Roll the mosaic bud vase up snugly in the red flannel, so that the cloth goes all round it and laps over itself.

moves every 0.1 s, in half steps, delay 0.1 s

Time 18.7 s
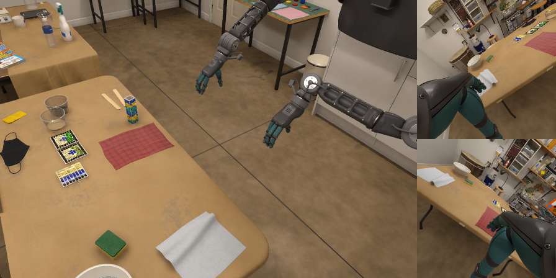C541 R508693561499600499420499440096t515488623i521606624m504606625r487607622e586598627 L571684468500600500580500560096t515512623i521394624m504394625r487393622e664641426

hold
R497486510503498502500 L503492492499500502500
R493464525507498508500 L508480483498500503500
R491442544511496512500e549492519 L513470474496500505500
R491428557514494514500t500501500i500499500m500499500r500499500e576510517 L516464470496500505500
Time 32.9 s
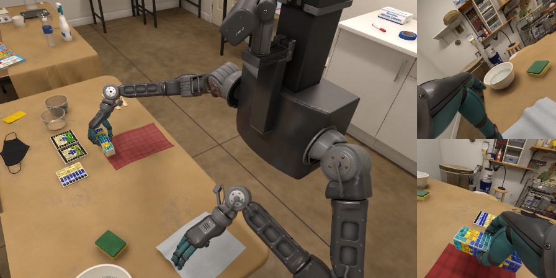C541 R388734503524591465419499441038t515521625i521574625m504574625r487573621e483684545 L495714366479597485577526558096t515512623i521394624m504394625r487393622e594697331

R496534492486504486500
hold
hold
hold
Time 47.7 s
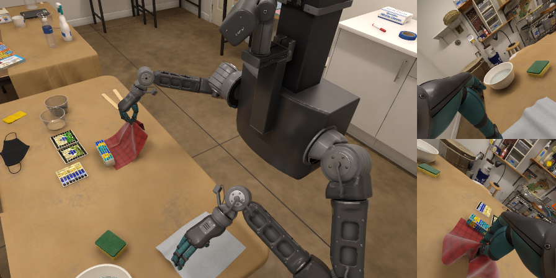C541 R415716522500600500418500443000t516537624i522548625m503545624r487546622e519688553 L495714366479597485577526558096t515512623i521394624m504394625r487393622e594697331

R413468439
R410480439
R409490438e403456494
R409504438
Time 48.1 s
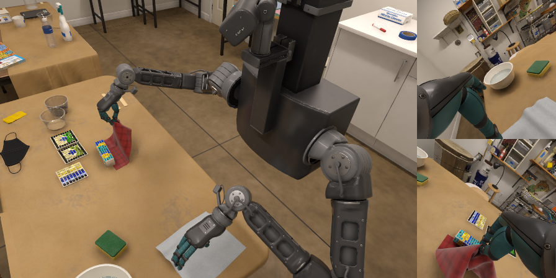C541 R397708509500600500418500443000t516537624i522548625m503545624r487546622e498682553 L495714366479597485577526558096t515512623i521394624m504394625r487393622e594697331

R412514438
R418526442
R423536446
R429550454
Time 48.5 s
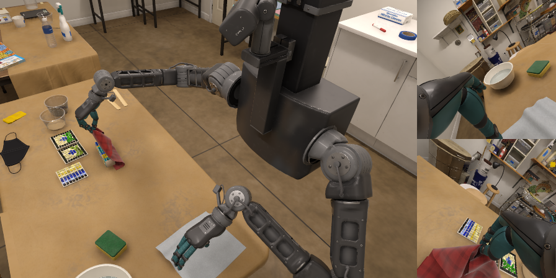C541 R379710496501600500418500442000t516537624i522548625m503545624r487546622e478671550 L495714366479597485577526558096t515512623i521394624m504394625r487393622e594697331

R437560460
R444572461
R450578460
R462578465
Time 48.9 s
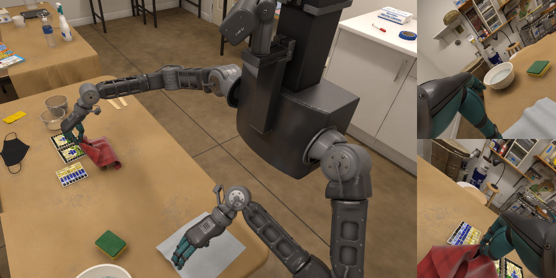C541 R365722488500600500418500443000t516537624i522548625m503545624r487546622e466671539 L495714366479597485577526558096t515512623i521394624m504394625r487393622e594697331

R473572473502500501500
R484568485
R490560490
R497540495t502522491i497488494m501498498r500504500
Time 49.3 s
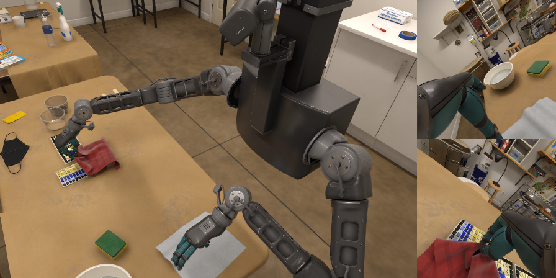C541 R358738482500600500418500443000t516537624i522548625m503545624r487546622e461681526 L495714366479597485577526558096t515512623i521394624m504394625r487393622e594697331

Rt500507497i499502499m501509500r500508500
R500502500t500494500i500510499m500517501r499517500
Rt500490501i502516500m500515500r500512500
Rt500488502i501516500m501513501r501509500
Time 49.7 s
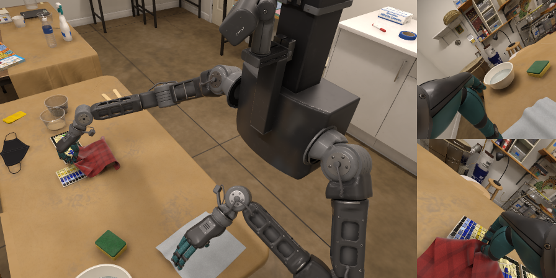C541 R358742482500600500418500443005t515536623i521555624m503557625r487559622e461682525 L495714366479597485577526558096t515512623i521394624m504394625r487393622e594697331

Rt500494501i500508501m501506501r501505500
Rt500499500i500501500
R500498500t500498500i500501500m500503500r500505500
R503480502
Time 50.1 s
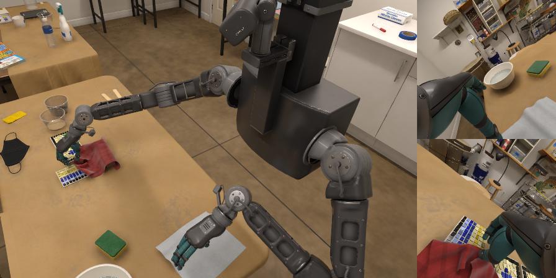C541 R358742482500600500418500443023t515528624i521567625m504566626r488565622e461682525 L495714366479597485577526558096t515512623i521394624m504394625r487393622e594697331

R508456506t500497500i500503500m500503500r500503500
R517448514t500495500i500504500m500504500r500504500
R526458518t500496500
R537474521t500494500i500505500m500505500r500505500
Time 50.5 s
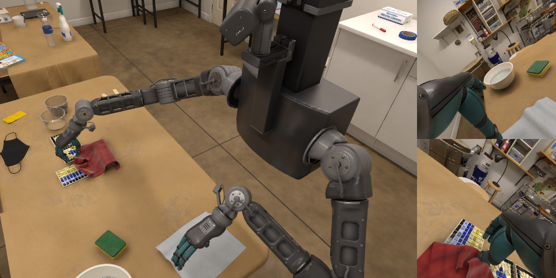C541 R360734483500600500418500443030t515525624i521570625m504569625r488570622e463679530 L495714366479597485577526558096t515512623i521394624m504394625r487393622e594697331

R543486524t500497500i500503500
R547496527t500494500i500506500m500506500r500506500
R550500530t500497500i500503500m500503500r500503500
R552502531498502499500t500493500i500506500m500506500r500506500
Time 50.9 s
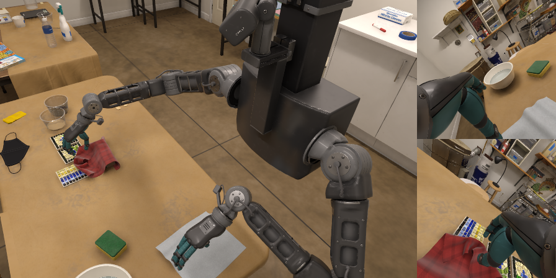C541 R370731489500600500418500443043t515518624i521576625m504576625r488577622e471672543 L495714366479597485577526558096t515512623i521394624m504394625r487393622e594697331

R552502528t500497500i500503500m500503500r500503500
R552502528t500493500i500507500m500507500r500507500
R552502528t500497500i500503500m500503500r500503500
R552504528t500493500i500506500m500506500r500506500
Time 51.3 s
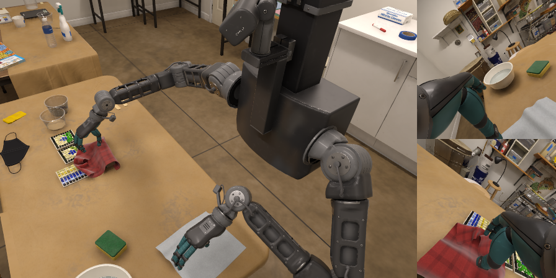C541 R379731494500600500417499444053t515513624i521581625m504581625r488581622e478670550 L495714366479597485577526558096t515512623i521394624m504394625r487393622e594697331

R549504529
R532502521
hold
R500500500m500501500r500501500
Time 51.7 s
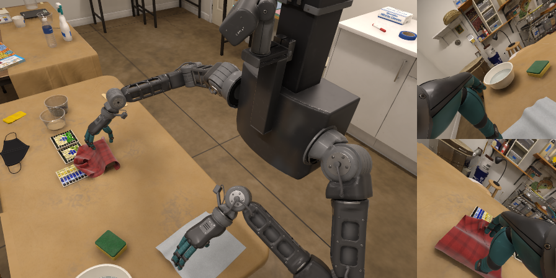C541 R389732500500600500417500444065t515507624i521587625m504587625r488587622e488673555 L496714366479597485577526558096t515512623i521394624m504394625r487393622e594697331

hold
R502502501
R504518498
R505540494
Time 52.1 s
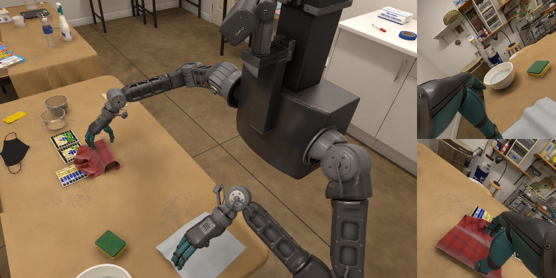C541 R389732500500600500417500444066t515506624i521587625m504587625r488588622e488673554 L495714366479597485577526558096t515512623i521394624m504394625r487393622e594697331

R505552494
R504550495
R501546498
R501544498
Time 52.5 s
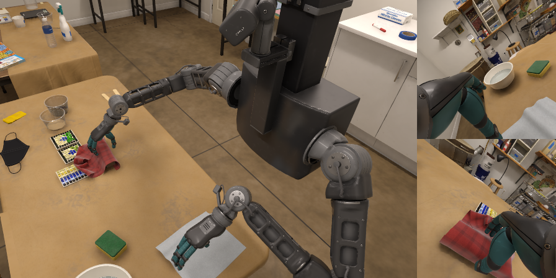C541 R390741499500600500417500444066t515506624i521587625m504587625r488588622e488675553 L495714366479597485577526558096t515512623i521394624m504394625r487393622e594697331

R500530500
hold
hold
R500500500t500504500i500496500m500496500r500497500
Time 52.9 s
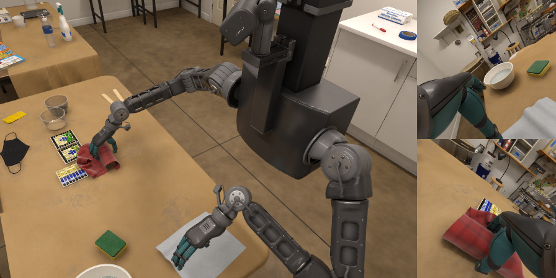C541 R390747499500600500417500444066t515506624i521587625m504587625r488588622e487677552 L495714366479597485577526558096t515512623i521394624m504394625r487393622e594697331

Rt500512500i500487500m500488500r500488500
Rt500512500m500488500
Rt500511500i500494500m500489500r500489500
Rt500503500i499495500
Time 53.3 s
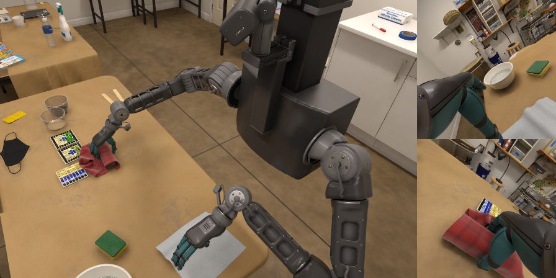C541 R390747499500600500417500444047t515516624i522577625m504577626r488578622e487677552 L495714366479597485577526558096t515512623i521394624m504394625r487393622e594697331

Rt500503500
Rt500505499m500497499r500494500
Rt501515497i500493498m500494498r500494500
R502498501t502524495i500488498m500492498
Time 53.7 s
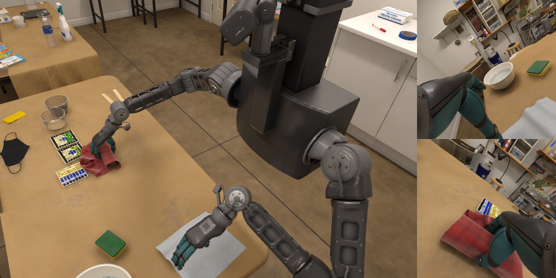C541 R390747499500600500417500444043t515516625i521574626m504574626r487573622e487677552 L495714366479597485577526558096t515512623i521394624m504394625r487393622e594697331

R506476505i500488498r500495498
R514448508r500494498
R529428518t500525495m501492498
R545422530i500487497r501496499
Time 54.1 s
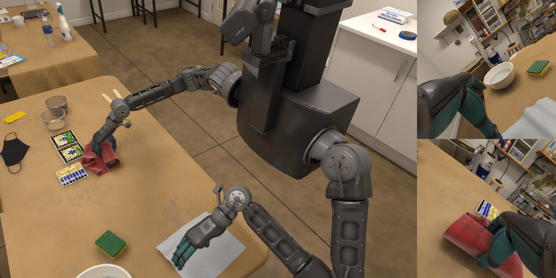C541 R391742500500600500417500444043t517516625i521574625m503572626r487572622e489676554 L495714366479597485577526558096t515512623i521394624m504394625r487393622e594697331

R562426541
R572430547
R575432550e596528505
R575432550t500525495e592546487
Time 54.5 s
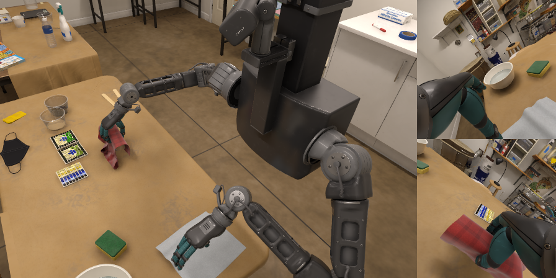C541 R403727508500600500417500444042t517515625i521573625m504572626r488572622e505675559 L495714366479597485577526558096t515512623i521394624m504394625r487393622e594697331

R575434550t500524495i500488498r500497499e585540483
R574436548e573536479
R562444541e556528481
R546456532
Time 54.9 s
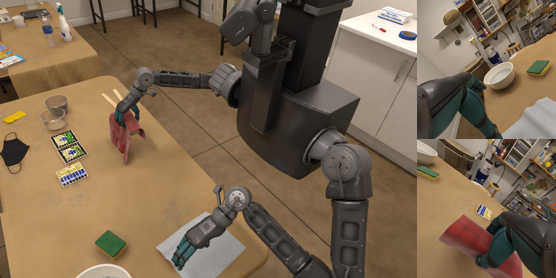C541 R421712520499600500417500444043t517515625i521573626m504572626r488572622e526685555 L495714366479597485577526558096t515512623i521394624m504394625r487393622e594697331

R528474517t500523496i499489498m500493498
R509490507t500522496
hold
Rt500521496r500498500
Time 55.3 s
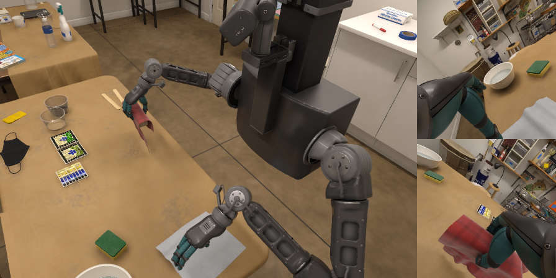C541 R426707524500600500417500444043t517515625i521573626m504572626r488572622e529685554 L495714366479597485577526558096t515512623i521394624m504394625r487393622e594697331

Ri500490498
hold
Rr500497499
hold
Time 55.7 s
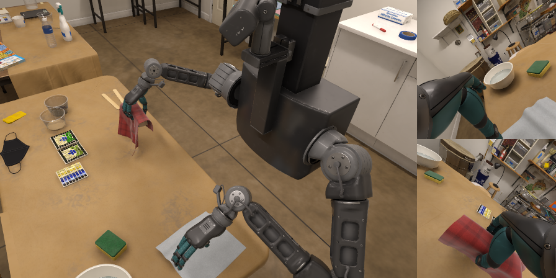C541 R426708523500600500417500444043t517515625i521573626m504572626r487572622e528685555 L495714366479597485577526558096t515512623i521394624m504394625r487393622e594697331

hold
hold
hold
hold
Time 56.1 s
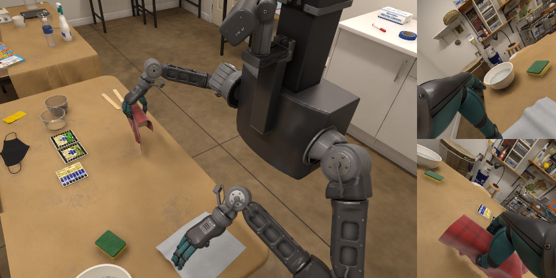C541 R426708523500600500417500444043t517515625i521573626m504572626r487572622e528685554 L495714366479597485577526558096t515512623i521394624m504394625r487393622e594697331

hold
hold
hold
hold
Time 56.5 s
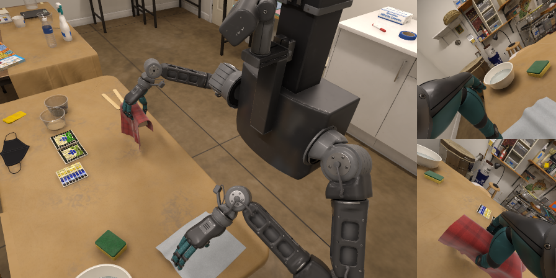C541 R426708523500600500417500444043t517515625i521573626m504572626r487572622e528685554 L495714366479597485577526558096t515512623i521394624m504394625r487393622e594697331

hold
R483518489
R465540477
R449554467
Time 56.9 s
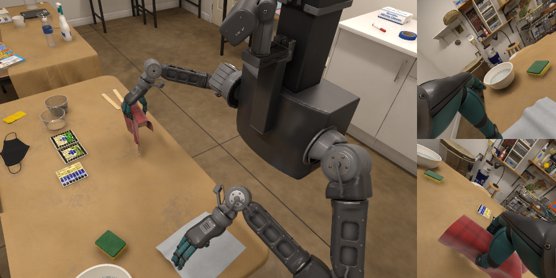C541 R425709523500600500417500444043t517515625i521573626m504572626r487572622e528685554 L496714366479597485577526558096t515512623i521394624m504394625r487393622e594697331

R443558462
R441560461
R441558461
R441558461
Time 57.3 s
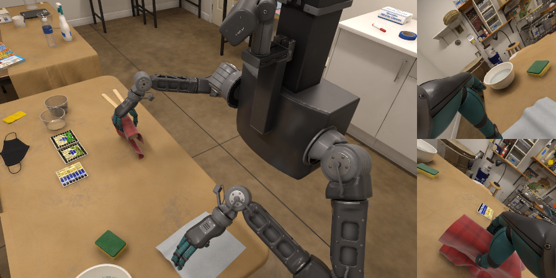C541 R414721515501600500417500444043t517515625i521573626m504572626r487572622e517687553 L495714366479597485577526558096t515512623i521394624m504394625r487393622e594697331

R441558461
R441560461
R441558461
R446556465
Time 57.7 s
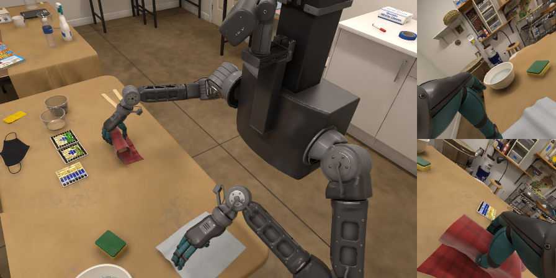C541 R400736506501600500417500444043t517515625i521573626m504572626r487572622e502690549 L495714366479597485577526558096t515512623i521394624m504394625r487393622e593697331

R452550470
R466540478
R479530488m500494498r500498500
R491516495t499515498i500495499m500498499r500501500
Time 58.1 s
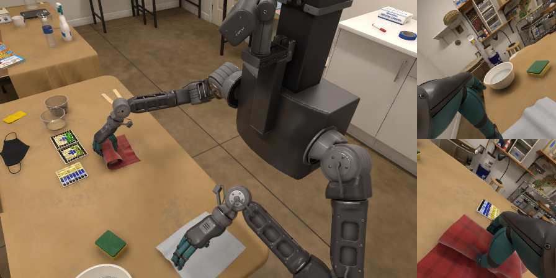C541 R391745500501600500417500444043t517515625i521573626m504572626r487572622e494692544 L495714366479597485577526558096t515512623i521394624m504394625r487393622e593697331

Rt498503500i500504500m500506500r500508500
Rt498495500i500510500m500511500r500512500
Rt499492500i500510500m500511500r500511500
Rr500506500
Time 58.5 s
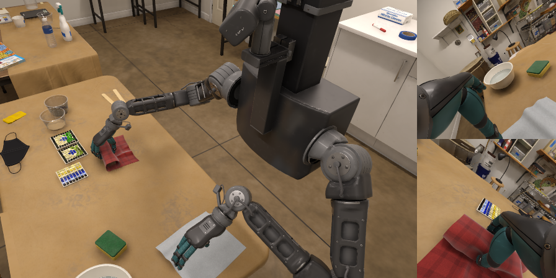C541 R390747499500600500417500444047t515516625i521578626m504578626r487579622e494692544 L495714366479597485577526558096t515512623i521394624m504394625r487393622e594697331

Ri500502500m500502500
Rt500499500
R500496500t500499500i500501500m500501500r500502500
R500476500
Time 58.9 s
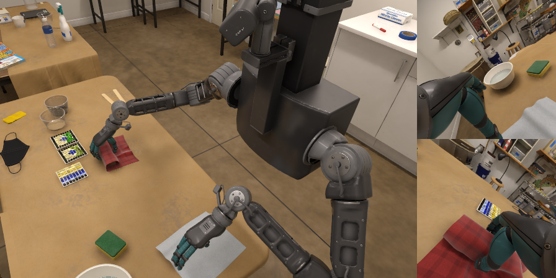C541 R390747499500600500417500444061t515509625i521584626m504585626r487585622e494692544 L495714366479597485577526558096t515512623i521394624m504394625r487393622e594697331

R502452501t500498500i500503500m500503500r500503500
R511440509
R522444517
R538466530
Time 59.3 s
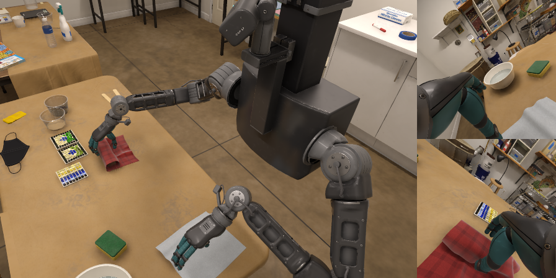C541 R392737501500600500417500444065t515507625i521587626m504587626r487588622e496689547 L495714366479597485577526558096t515512623i521394624m504394625r487393622e594697331

R545492536
R538516530
R522528517
R508532506
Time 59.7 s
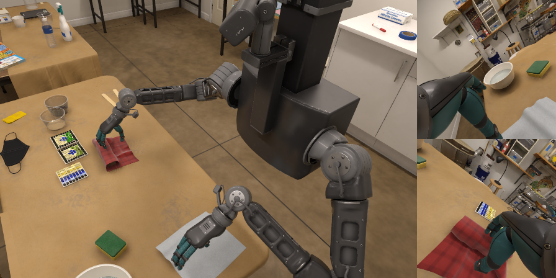C541 R399736507500600500417500444066t515507625i521587626m504588626r487588622e503690549 L496714366479597485577526558096t515512623i521394624m504394625r487393622e594697331

R503530502
R508516506
R520512513
R526512516
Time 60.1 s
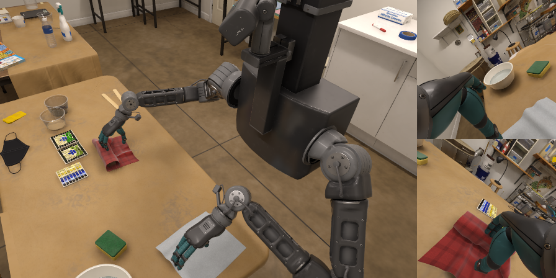C541 R400739508499600499417498444065t515507625i521587626m504586625r487588622e505691549 L495714366479597485577526558096t515512623i521394624m504394625r487393622e594697331

R528512517
R528514517i500498500
R529518515i500497500m500497501
R529522515m500496501
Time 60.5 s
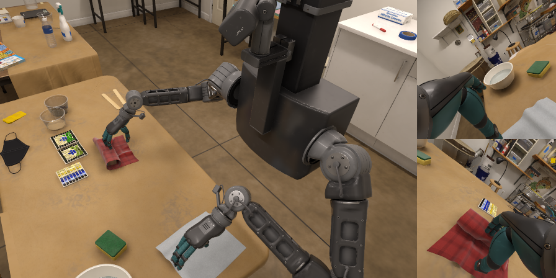C541 R404739510498600499417498444068t515507625i521589625m504590625r487588622e510691550 L495714366479597485577526558096t515512623i521394624m504394625r487393622e594697331

R527526514i500496500
R523528513m500499500
R518522509i500501500m500502500
R520508511i500501500
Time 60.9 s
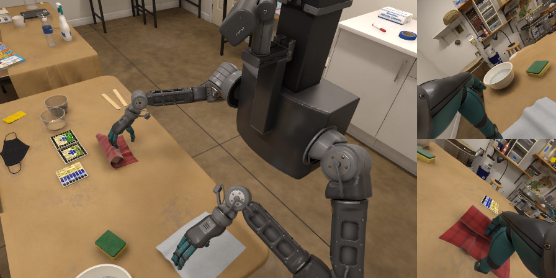C541 R409742514498600499417498444064t515506625i521585625m504585625r487588622e515691550 L495715366479597485577526558096t515512623i521394624m504394625r487393622e594697331

R524492511i500502500m500502500
R517470508
R502452501
R482460491e478484511
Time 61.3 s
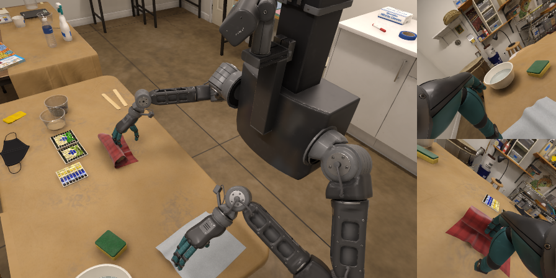C541 R413740516499600500417499444065t515506625i521587625m504587625r487588622e519690551 L496714366479597485577526558096t515512623i521394624m504394625r487393622e594697331

R472480483
R480494487
R492498494
hold
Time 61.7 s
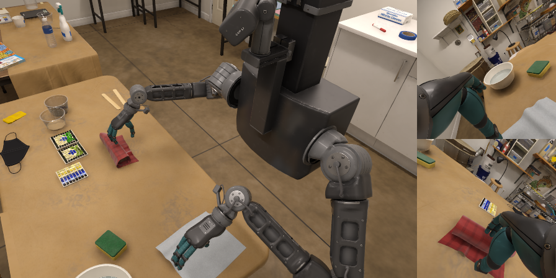C541 R409734513500600500417500444066t515506625i521587625m504587625r487588622e514688552 L495714366479597485577526558096t515512623i521394624m504394625r487393622e594697331

hold
R500514500
R502528501
R504534501
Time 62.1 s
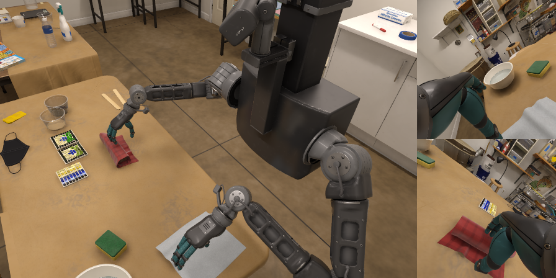C541 R408735513500600500417500444066t515506625i521587625m504587625r487588622e514688552 L495714366479597485577526558096t515512623i521394624m504394625r487393622e594697331

R504530501
R509516507
R520512513
R526512516
